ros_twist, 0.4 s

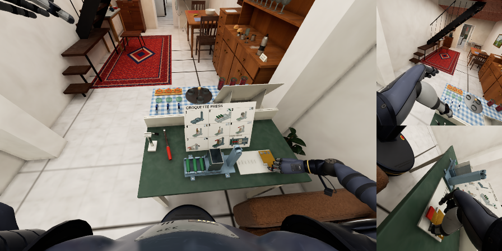R 371 -499 827, 46 3 -89, -7 100 0, 39, tips 15 10 125, 15 84 126, 7 43 74, -10 40 66, -22 39 60. L 496 278 1471, 60 -47 -65, -70 -70 -13, 96, tips 15 12 123, 21 -106 124, 4 -106 125, -13 -107 122, -28 -104 102. Base. Head -1 52. Camera 126 -1 1526, 62 -1 -78, -2 -100 0

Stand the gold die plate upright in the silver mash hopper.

right_twist: {linear: {x: 0.000, y: 0.000, z: -0.056}, angular: {x: 0.00, y: 0.00, z: 0.00}}
right_gripper: {position: 0.032}
right_thumb: {thumb_x: 0.000, thumb_y: 0.014, thumb_z: 0.000}
right_index: {index_x: -0.002, index_y: -0.014, index_z: 0.000}
right_middle: {middle_x: -0.003, middle_y: 0.000, middle_z: 0.000}
right_ring: {ring_x: 0.000, ring_y: 0.001, ring_z: 0.001}
right_little: {little_x: 0.002, little_y: 0.000, little_z: 0.000}
left_twist: {linear: {x: 0.000, y: 0.000, z: 0.000}, angular: {x: 0.00, y: 0.00, z: 0.00}}
left_gripper: {position: 0.096}
left_thumb: {thumb_x: 0.000, thumb_y: 0.000, thumb_z: 0.000}
left_index: {index_x: 0.000, index_y: 0.000, index_z: 0.000}
left_middle: {middle_x: 0.000, middle_y: 0.000, middle_z: 0.000}
left_ring: {ring_x: 0.000, ring_y: 0.000, ring_z: 0.000}
left_little: {little_x: 0.000, little_y: 0.000, little_z: 0.000}
cmd_vel: {linear: {x: 0.000, y: 0.000}, angular: {z: 0.000}}
head: {pan: 0.00, tilt: 0.00}
